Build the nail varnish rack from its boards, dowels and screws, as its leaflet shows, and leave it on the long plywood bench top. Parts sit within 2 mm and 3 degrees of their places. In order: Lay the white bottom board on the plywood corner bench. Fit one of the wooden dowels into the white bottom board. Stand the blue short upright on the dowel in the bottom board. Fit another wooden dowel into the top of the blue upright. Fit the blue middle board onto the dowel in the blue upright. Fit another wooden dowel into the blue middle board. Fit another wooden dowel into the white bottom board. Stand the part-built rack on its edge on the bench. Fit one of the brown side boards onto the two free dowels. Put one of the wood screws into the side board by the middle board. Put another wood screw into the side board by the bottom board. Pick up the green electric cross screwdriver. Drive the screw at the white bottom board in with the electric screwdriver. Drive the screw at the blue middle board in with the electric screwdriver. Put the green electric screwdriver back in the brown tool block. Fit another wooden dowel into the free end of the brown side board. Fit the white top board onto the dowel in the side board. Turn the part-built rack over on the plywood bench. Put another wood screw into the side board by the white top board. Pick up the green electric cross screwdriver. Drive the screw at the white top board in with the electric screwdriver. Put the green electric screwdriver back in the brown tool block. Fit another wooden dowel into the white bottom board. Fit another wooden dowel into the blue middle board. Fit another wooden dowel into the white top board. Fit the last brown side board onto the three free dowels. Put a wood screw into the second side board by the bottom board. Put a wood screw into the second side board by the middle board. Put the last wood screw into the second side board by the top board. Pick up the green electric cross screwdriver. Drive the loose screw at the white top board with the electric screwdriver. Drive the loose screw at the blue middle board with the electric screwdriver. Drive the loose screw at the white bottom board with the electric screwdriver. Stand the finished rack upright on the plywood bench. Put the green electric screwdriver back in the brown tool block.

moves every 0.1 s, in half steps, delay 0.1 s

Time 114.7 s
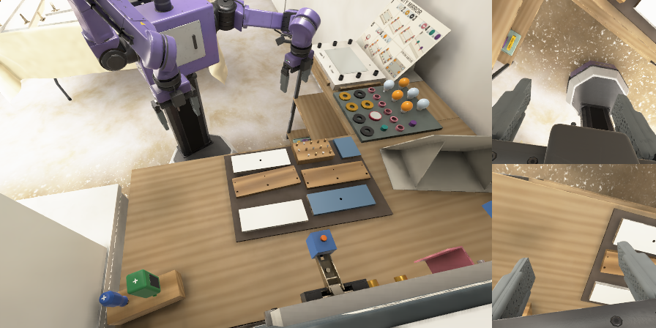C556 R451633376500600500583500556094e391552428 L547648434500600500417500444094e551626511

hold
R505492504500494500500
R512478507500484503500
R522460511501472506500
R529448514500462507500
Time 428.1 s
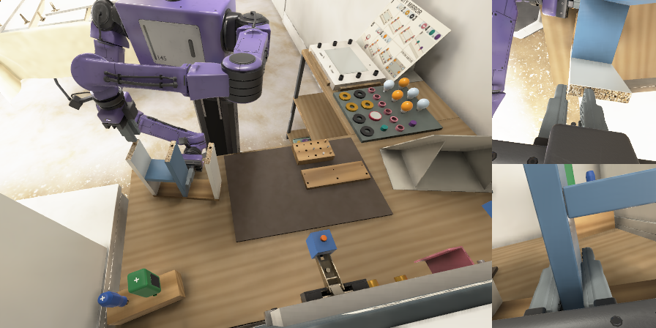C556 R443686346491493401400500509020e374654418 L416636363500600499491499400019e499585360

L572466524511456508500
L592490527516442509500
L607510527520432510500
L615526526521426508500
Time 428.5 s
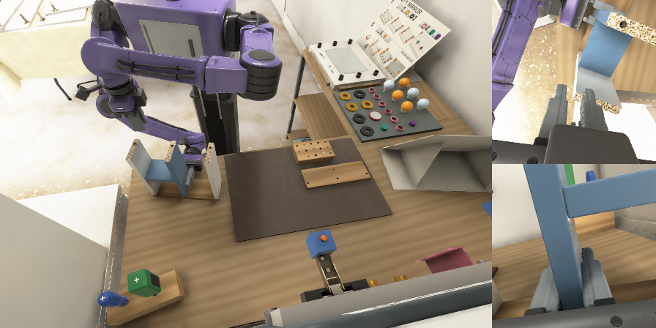C556 R443686346491493401400500509020e374654418 L425629367496600505512505401019e511585360

L618538523522422507500e644574531
L620546520524422505500
L620552517523422502500
L620556513523422502500
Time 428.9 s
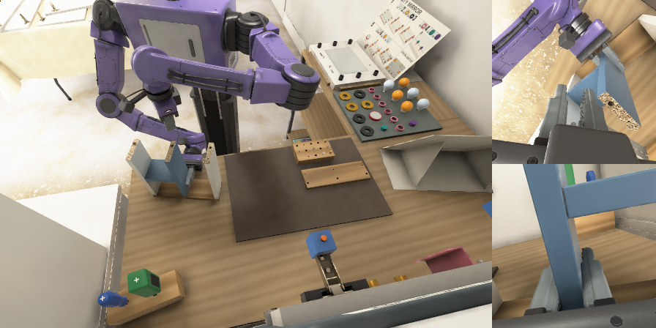C556 R443686346492493401400500508020e374653418 L445634371486598513552519417019e535596364

L620558510523422500500
L622558507524422498500
L622560507525424494500
L622558504523424492500
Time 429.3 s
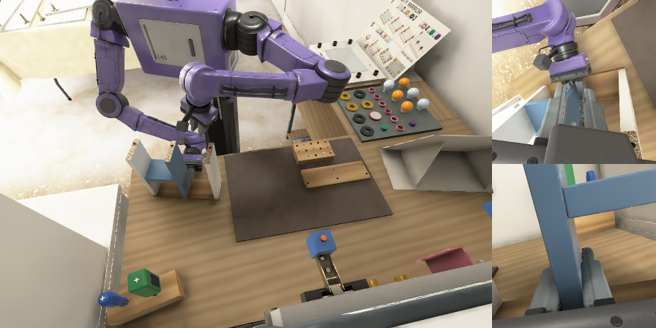C556 R443686346492493401400500508020e374653418 L465643373478596518583528451019e558602381

L625558503523424490500
L626556502523424490500
L629554504522424487500
L630552507521424486500
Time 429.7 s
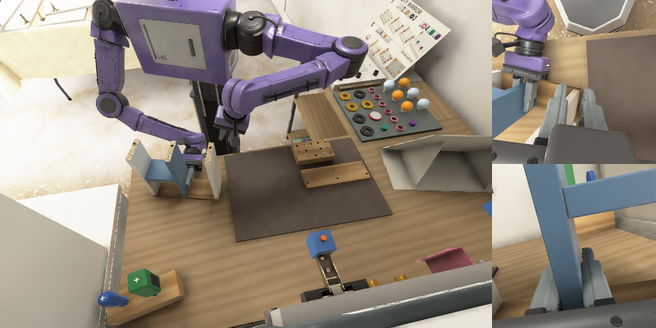C556 R443686346492493401400500508020e374653418 L486653374473594520596528496019e574598404

L633548509519424482500e525450621
L635544513517424480500
L640538517516424479500
L642534521514424478500
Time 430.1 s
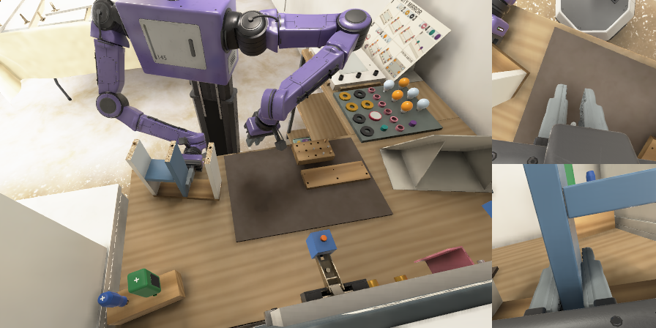C556 R443686346492493401400500508020e374653418 L508662375473594519589518542019e579591425

L642530527511424476500e487454600
L645526533508424476500e480454597
L647522540506424475500e474456598
L651518545504424475500e468462596
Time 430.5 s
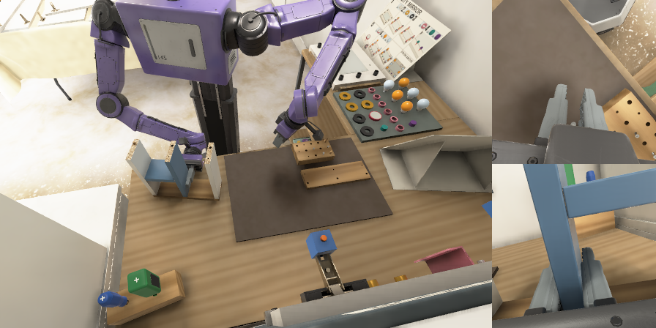C556 R443686346492493401400500508020e374653418 L532667380477596514563504577019e577583443

L650516553500426473500e463468592
L650514557498428473500e460472587
L647516565495430474500e457478580
L643520567494432475500e459486572
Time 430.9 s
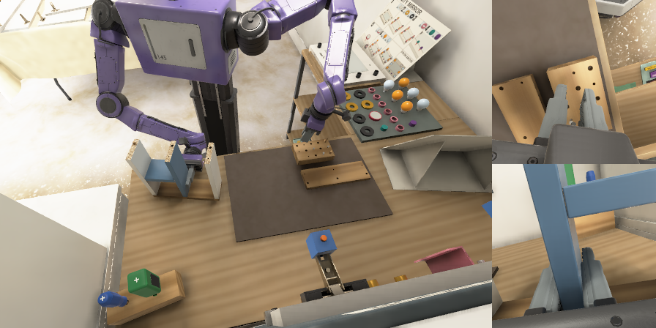C556 R443686346492493401400500508020e374653418 L557670388487599507524496597019e571577459

L620534560494444478500
L591548548495458484500
L554558531497476490500
L525556514
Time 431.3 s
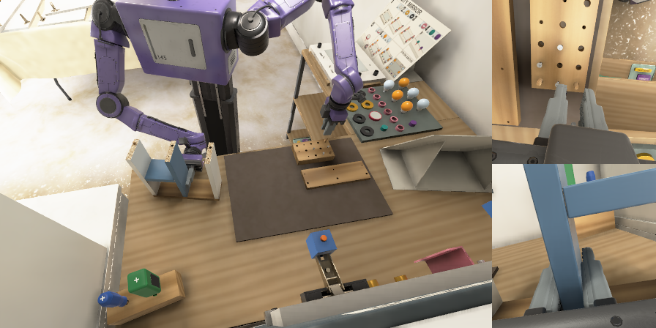C556 R443686346492493401400500508020e374654418 L578675399498600501489499599019e565576469

L508540503
hold
hold
hold
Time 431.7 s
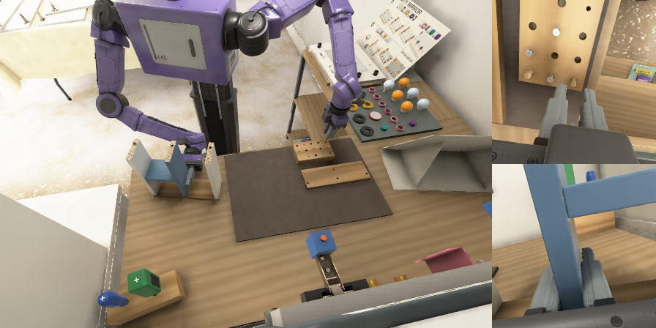C556 R443686346492493401400500508020e374653418 L582682401499600500484500599019e567579468

L498500499
hold
hold
L500520497
L500538497
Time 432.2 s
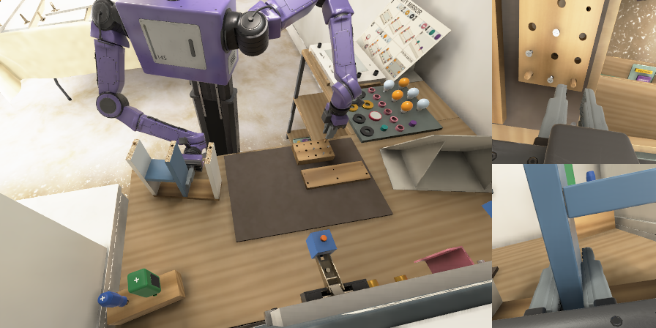C556 R443686346492493401400500508020e374654418 L582683401500600500484500599019e567579468

L500550497
L500546500500500497500
L500530500
hold
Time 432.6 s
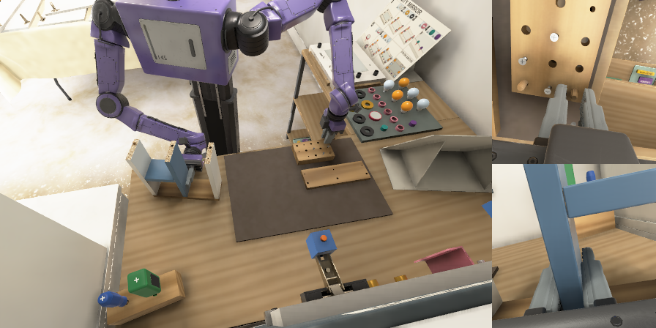C556 R443686346492493401400500508020e374653418 L582690400500600500484500599019e569583465

hold
hold
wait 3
L500500500500500500482
hold
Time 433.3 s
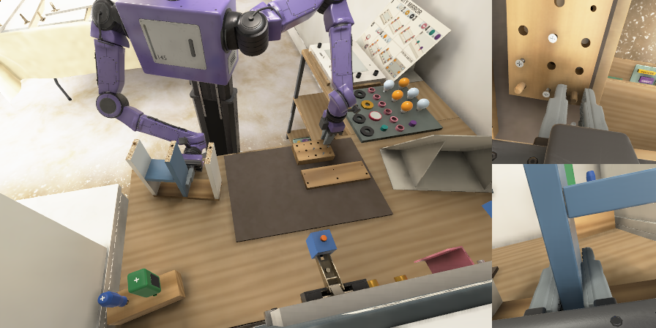C556 R443686346492493401400500508020e374654418 L582691400501600500484500599019e570584465

hold
hold
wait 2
L498476499
L498450499e486472512
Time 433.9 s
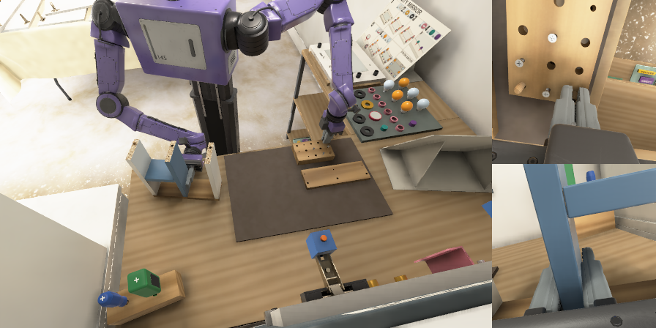C556 R443686346492493401400500508020e374654418 L582691401501600500484500599007e570584465

L494424495
L481414488502500501500
L454416471506500502500
L424424451509500502500
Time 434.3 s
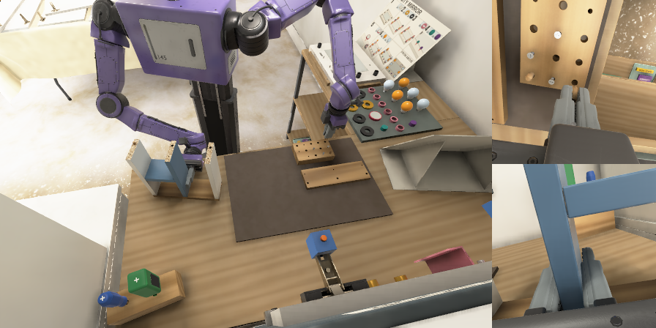C556 R443686346492493401400500508020e374654418 L581681400501600500484500599007e567578468

L396436435512500504500
L375444427512500504500e533496432
L363450425512500504500
L358454426512500504500
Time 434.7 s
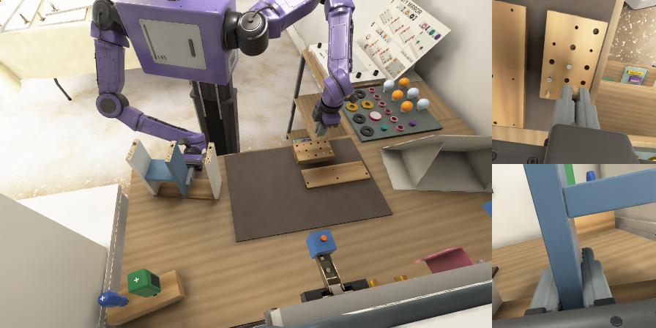C556 R443686346492493401400500508020e374653418 L566669390500600506484494599007e569576462

L356454432511500506500
L353454435508500506500
L352450444505500506500e525546379
L351448449504500505500e517548370
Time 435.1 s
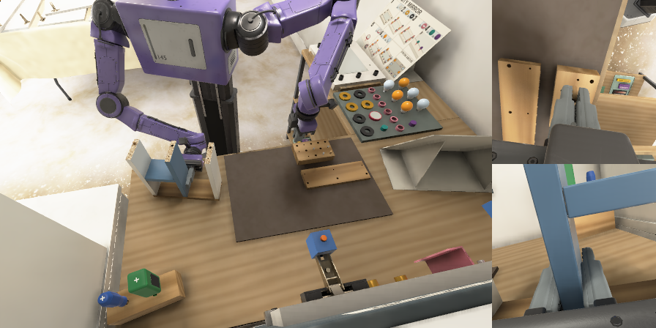C556 R443686346492493401400500508020e374653418 L542661378497599512484488598007e576581445

L350442457501500506500
L350438463
L350432470496500505500
L352430474495500504500
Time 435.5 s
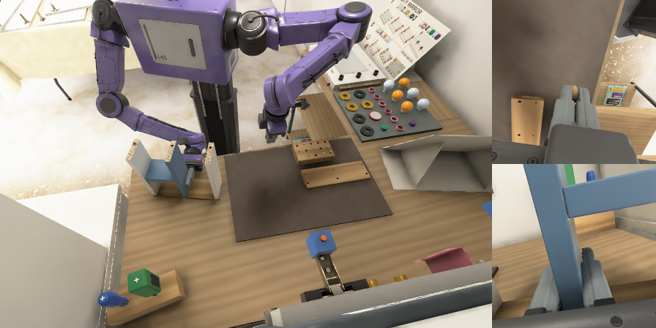C556 R443686346492493401400500508020e374653418 L517651371495599513484486598007e578589423

L352428477493500502500
L353426480492500501500
L353426480491500498500e395538339
L351428479491500498500
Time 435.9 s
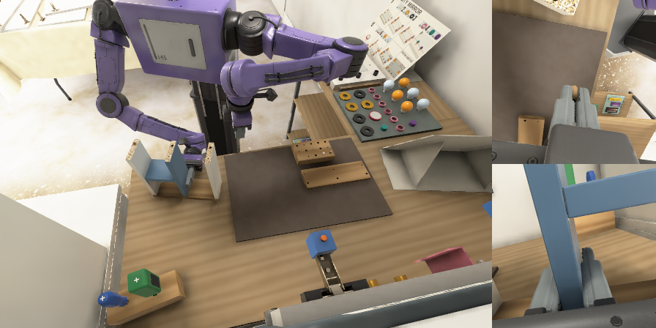C556 R443686346492493401400500508020e374653418 L492639366494599510485489598007e570599396

L350432477491500498500
L349440475490500497500
L350454473489500494500
L356472469490500493500
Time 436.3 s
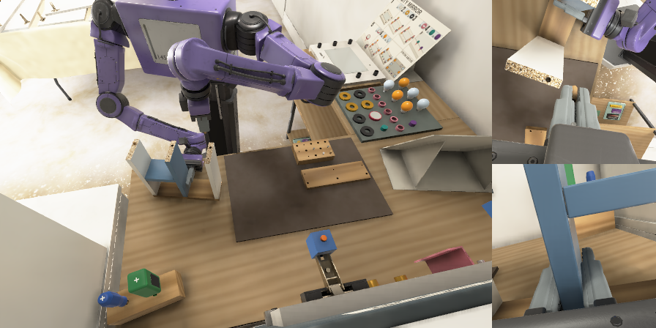C556 R443686346492493401400500508020e374653418 L467627362496600505484495599007e548600371

L383502473
L418532479494500498500
L457554488
L485560494
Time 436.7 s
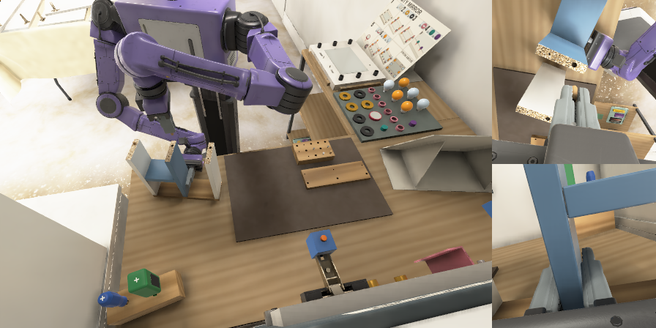C556 R443686346491493401400500509020e374653418 L446625358500600501484499599007e526596361

L497544498
hold
hold
hold
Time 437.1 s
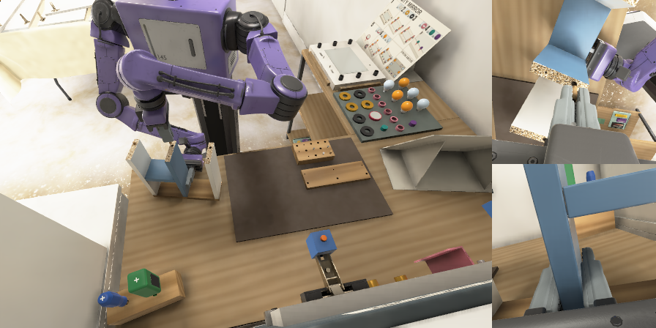C556 R443686346492493401400500508020e374653418 L444633357500600500484500599007e525601361

hold
hold
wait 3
L501508498501502498500
L501516498
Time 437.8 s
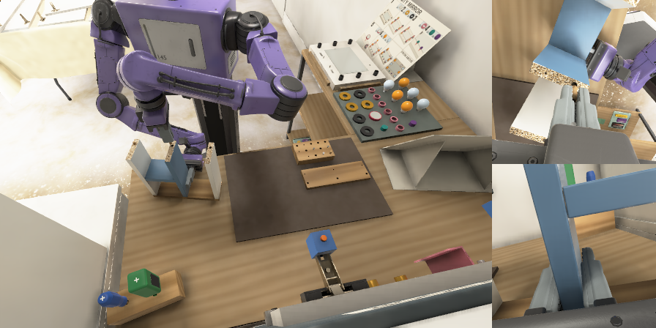C556 R443686346492493401400500508020e374653418 L444633357500600500484500599007e525601361

L501522498
L500522500
hold
L500508500
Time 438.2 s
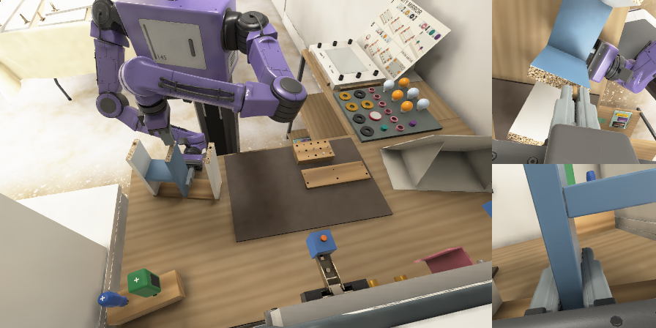C556 R443686346492493401400500508020e374653418 L444637357501600500485500599007e525602361

hold
hold
L500508497
L500510497
L500510497
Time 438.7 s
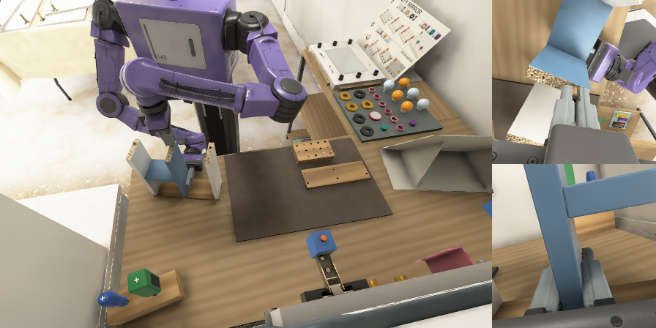C556 R443686346492493401400500508020e374653418 L444637357500600500485500599007e525603361

hold
L500504497
L500500497502500501512
hold
hold
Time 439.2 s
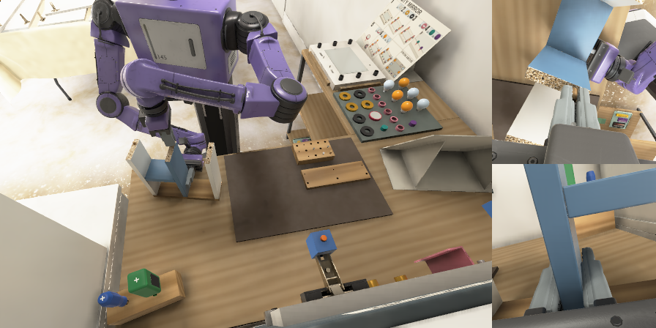C556 R443686346492493401400500508020e374653418 L444638357500600500485500599015e525603362

L500500500
L500498500
L500488500
L500476503
L498478513
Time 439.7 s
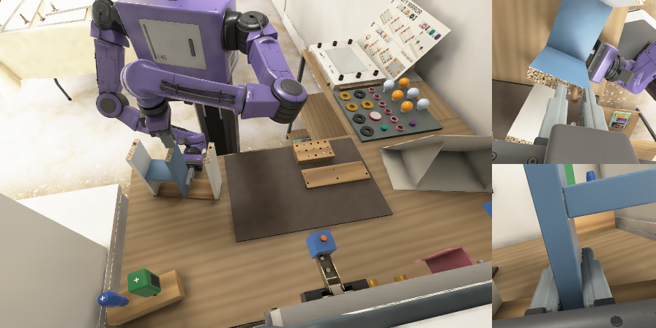C556 R443686346492493401400500508020e374653418 L444637357500600501485499599019e525603362

L496488525
L496508525
L498520516
L499530504
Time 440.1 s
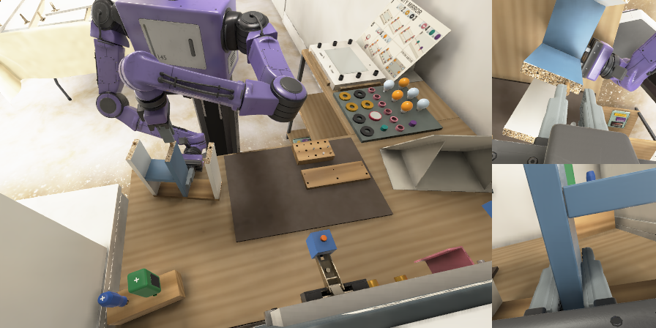C556 R443686346492493401400500508020e374653418 L444635360500600501485499599019e525602361

L499534502
L500540500
L500540500501500498500
L500534500
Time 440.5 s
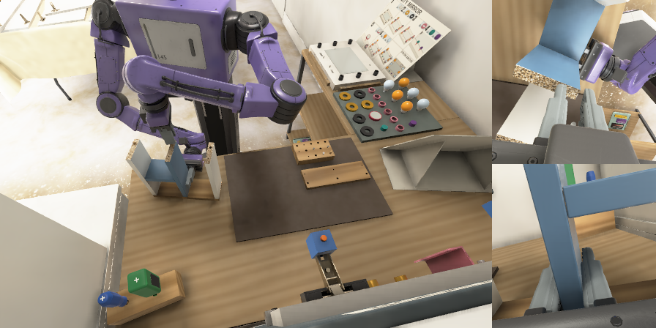C556 R443686346492493401400500508020e374653418 L444638361500600500485500599019e525604362

hold
hold
L500516500
L500500500
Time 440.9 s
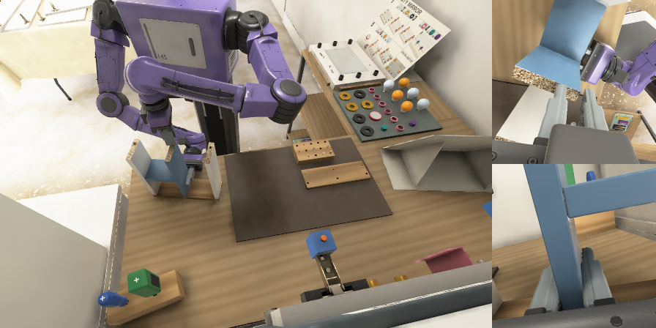C556 R443686346492493401400500508020e374653418 L444639361500600498485502599019e525605362

L502476501
L509454502
L530440503
L558448503503500500500
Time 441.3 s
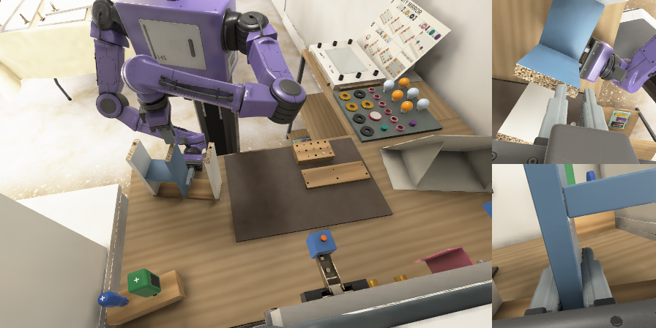C556 R443686346492493401400500508020e374653418 L444636361500600500485500599019e525603361

L593474502504502498500
L623498502507502498500
L645520503
L655534506507500498500
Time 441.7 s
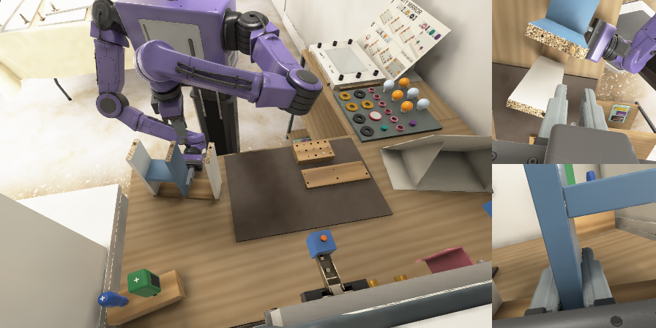C556 R443686346492493401400500508020e374653418 L457630361501600502485498599019e537599365

L657544510505502496500
L657550510505502496500
L656554512505502496500
L656556512505500496500
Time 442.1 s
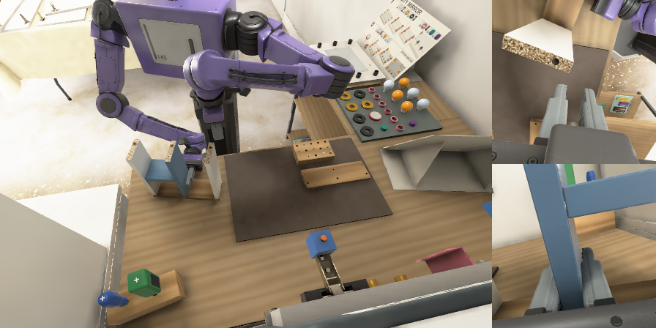C556 R443686346492493401400500508020e374653418 L483636363501600505486496599019e561600383

L655556516
L656554519504500498500
L655552523e542450664
L655548526e525448661
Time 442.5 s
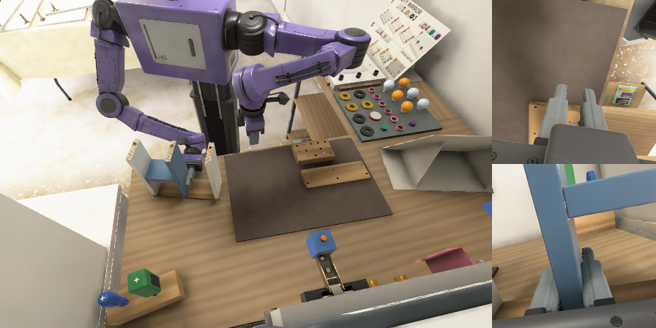C556 R443686346492493401400500508020e374653418 L509646365502600507486493599019e576595410

L654546531498498499500e507446655
L654544535e494452645
L651544538496498499500e481458628
L652544541496498499500
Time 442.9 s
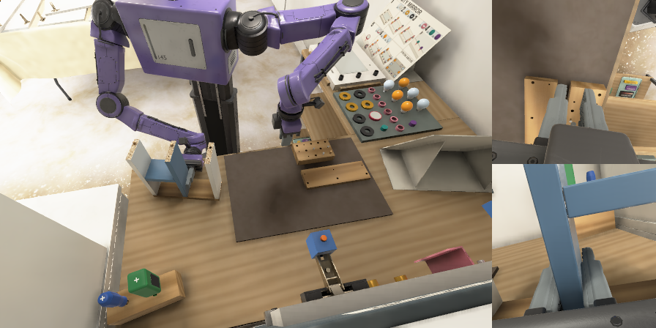C556 R443686346492493401400500508020e374653418 L535654370502600507486493599019e578587437

L649544544494498501500
L648548546494498501500
L645554546494500501500
L638564543494500501500e485504544
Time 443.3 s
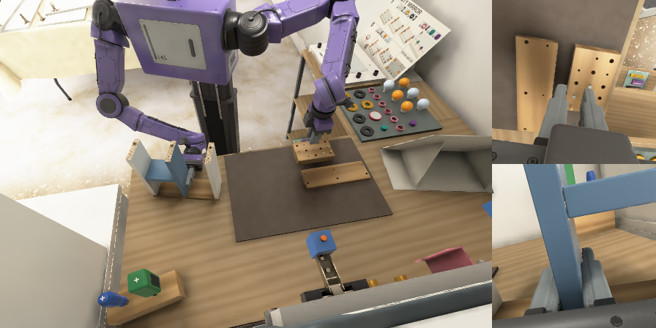C556 R443686346492493401400500508020e374654418 L560662378501600504485496599019e574583455

L617576537494500501500e493510522
L588584529
L552580517
L522568507498500499500
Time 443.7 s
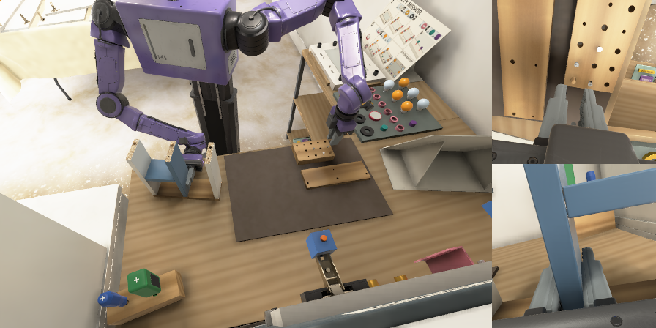C556 R443686346492493401400500508020e374653418 L581673385499600501485499599019e572584460

L506544499
hold
hold
hold
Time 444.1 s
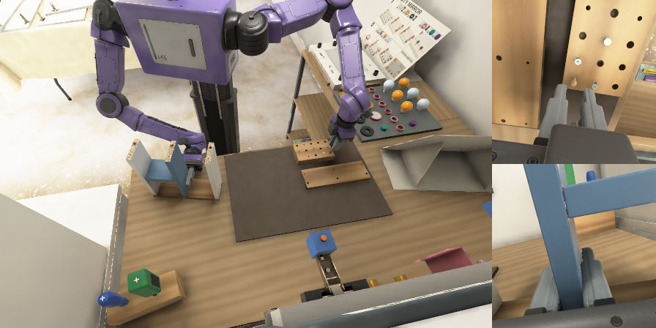C556 R443686346492493401400500508020e374653418 L584683386500600501485499599019e573587458

hold
hold
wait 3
L498518499
L497536500498498499500
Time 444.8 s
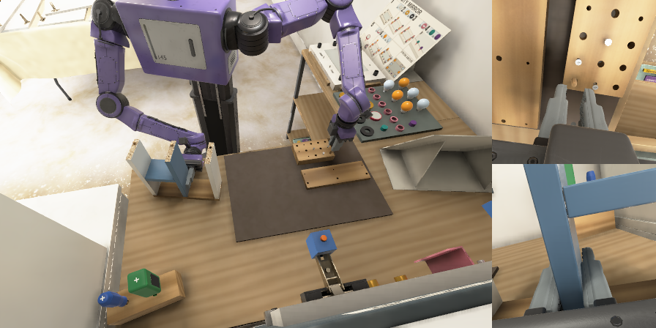C556 R443686346492493401400500508020e374653418 L584683386500600500485500599019e573587458

L497548500
L498546499
L498532499500500500500
L500516500
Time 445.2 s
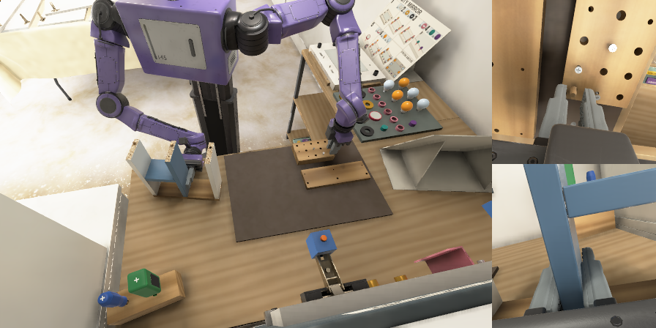C556 R443686346492493401400500508020e374653418 L584689386500600500484500599019e574590456

hold
hold
hold
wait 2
L500500500500500500482
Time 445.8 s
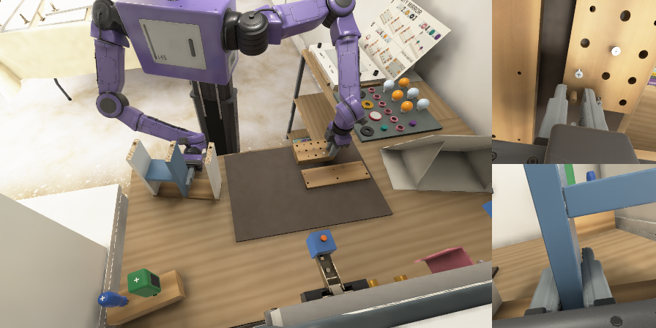C556 R443686346492493401400500508020e374653418 L584691386500600500484500599019e575591456

hold
hold
hold
hold
hold
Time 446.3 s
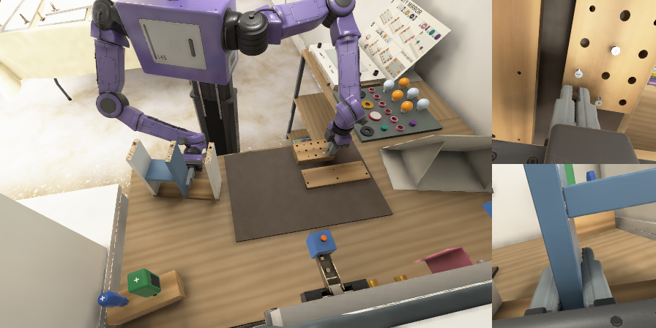C556 R443686346492493401400500508020e374653418 L584691386500600500484500599007e575591456

L500476500
L498450499
L492424497e488468523
L482412494e487464518
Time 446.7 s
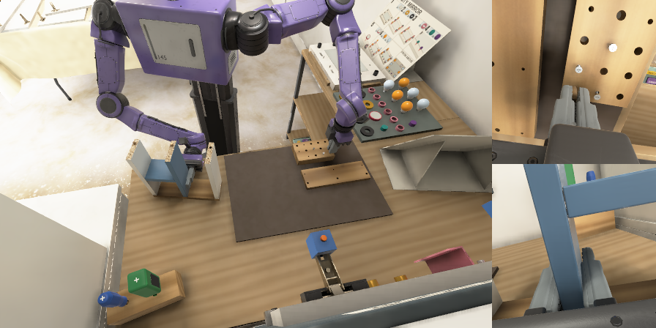C556 R443686346492493401400500508020e374653418 L584686386500600500484500599007e574590457

L452408481502500501500
L418410469
L387418458504500501500
L369428452
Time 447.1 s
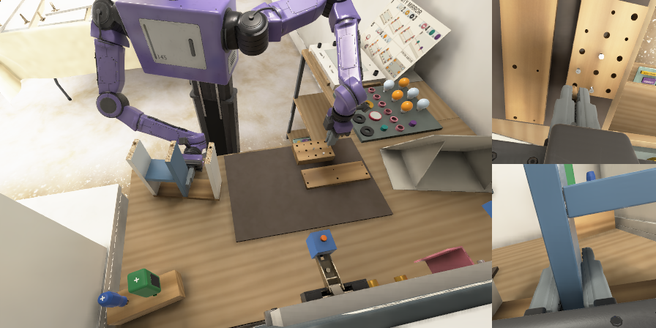C556 R443686346492493401400500508020e374653418 L575671382500600500484500599007e572584460

L356438449504500501500
L351444449503500502500e525512426
L350448450502500504500e524516408
L350446453502500504500
